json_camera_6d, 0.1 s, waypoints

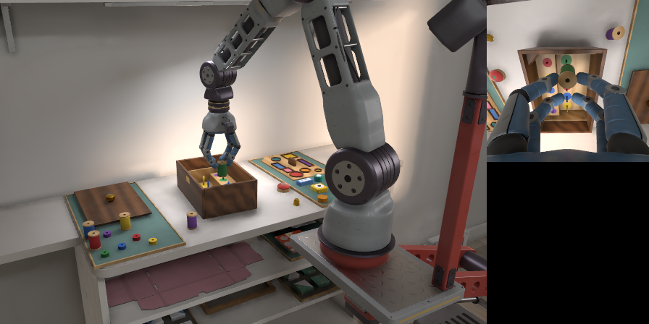R -69 -4 1295, 0 93 36, -91 15 -40, 24, tips 18 -20 147, 18 20 147, -18 14 145, -18 -14 145. Base. Camera 601, 0 -94 -35
{"arm": {"position": [-0.069, -0.004, 1.295], "rotation": [0.425, 0.324, -0.845, -0.905, 0.148, -0.398], "gripper": 0.024, "thumb": [0.018, -0.020, 0.147], "index": [0.018, 0.020, 0.147], "middle": [-0.018, 0.014, 0.145], "ring": [-0.018, -0.014, 0.145]}, "base": [0.000, 0.000, 0.000]}

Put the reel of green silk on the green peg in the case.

{"arm": {"position": [-0.066, 0.003, 1.299], "rotation": [0.418, 0.322, -0.850, -0.909, 0.150, -0.390], "gripper": 0.008, "thumb": [0.018, -0.015, 0.145], "index": [0.018, 0.013, 0.145], "middle": [-0.018, 0.013, 0.145], "ring": [-0.018, -0.013, 0.145]}, "base": [0.000, 0.000, -0.001]}
